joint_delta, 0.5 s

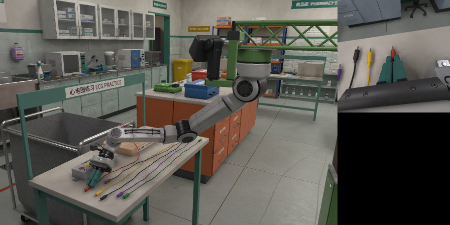R joints 15 46 -59 68 78 -63 124, 930 276 18, 6 76 -64, 100 -7 0, 6. Torso joints 446. Base. Camera 245 1114 625, 35 -90 -26, -93 -37 1

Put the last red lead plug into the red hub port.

R510509499525492477520494 B500500500
